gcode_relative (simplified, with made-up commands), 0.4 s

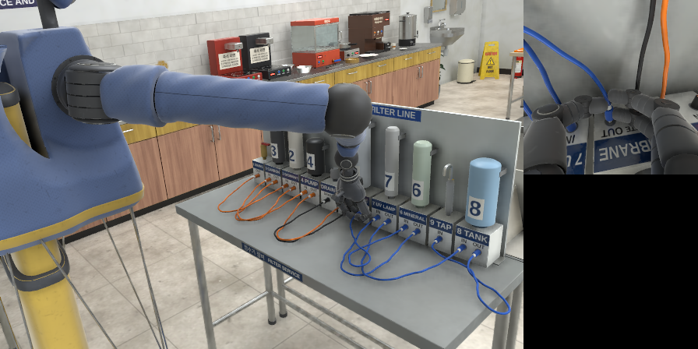R 851 -302 37, 28 13 -95, 6 99 15, 1, tips 0 -15 159, 15 4 160, -15 13 160. Camera -225 -1323 788, 52 77 -36, 81 -59 -8

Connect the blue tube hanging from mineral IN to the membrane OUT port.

G91 G1 X8.5 Y2.2 Z2.8 A0.0 B0.0 C0.0 S0.0
